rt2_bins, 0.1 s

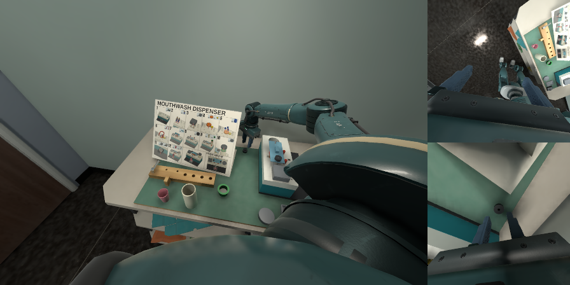R 475 -537 84, -1 0 -100, 100 -10 0, 35. L 393 278 620, 0 0 -100, 0 -100 0, 110. Base. Head -35 42. Camera 98 -48 619, 61 -43 -67, -57 -82 0

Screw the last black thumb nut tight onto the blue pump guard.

0 128 128 122 128 128 128 174 128 128 128 128 128 128 0 128 128 128 128 128
